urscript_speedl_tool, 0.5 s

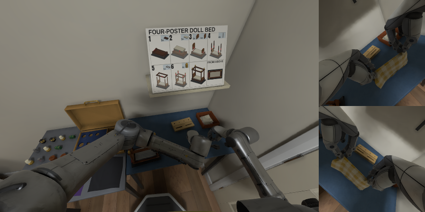R 350 673 354, -6 100 -3, -36 0 93, 0, tips 19 50 132, 26 60 135, 7 57 134, -11 46 60. L 218 674 329, 7 100 0, 0 0 -100, 0, tips 19 -51 131, 26 -63 136, 6 -58 134, -11 -47 60. Base. Head -4 45. Camera 785, 0 71 71, 100 0 0

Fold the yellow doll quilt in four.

speedl(in_tool([-0.003, 0.006, 0.020, 0.00, 0.00, 0.02]), a=5) # right
rq_move(255) # right
set_thumb([0.000, 0.000, 0.000]) # right
set_index([0.000, 0.000, 0.000]) # right
set_middle([0.000, 0.000, 0.000]) # right
set_ring([0.000, 0.000, 0.000]) # right
speedl(in_tool([-0.002, -0.006, 0.019, 0.00, 0.00, -0.02]), a=5) # left
rq_move(255) # left
set_thumb([0.000, 0.000, 0.000]) # left
set_index([0.000, 0.000, 0.000]) # left
set_middle([0.000, 0.000, 0.000]) # left
set_ring([0.000, 0.000, 0.000]) # left
set_base([0.000, 0.000, 0.000])
set_head([0.00, 0.00])
